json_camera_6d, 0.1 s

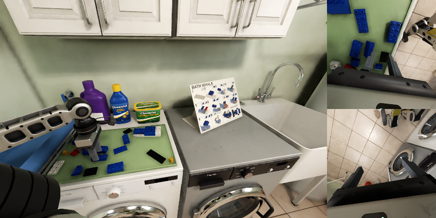R 377 247 55, 0 88 48, -81 -28 52, 110. L -272 181 486, 1 88 48, 20 47 -86, 35. Base. Head 36 29. Camera 1331, 0 -88 -48
{"right": {"position": [0.377, 0.247, 0.055], "rotation": [-0.589, 0.386, -0.710, -0.808, -0.283, 0.517], "gripper": 0.110}, "left": {"position": [-0.272, 0.181, 0.486], "rotation": [0.980, -0.100, 0.173, 0.200, 0.468, -0.861], "gripper": 0.035}, "base": [0.000, 0.000, 0.000], "head": [0.628, 0.499]}

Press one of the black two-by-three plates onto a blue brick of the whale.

{"right": {"position": [0.377, 0.247, 0.055], "rotation": [-0.589, 0.386, -0.710, -0.808, -0.282, 0.517], "gripper": 0.110}, "left": {"position": [-0.295, 0.203, 0.474], "rotation": [0.976, -0.101, 0.192, 0.217, 0.467, -0.857], "gripper": 0.035}, "base": [0.000, 0.000, 0.000], "head": [0.627, 0.499]}
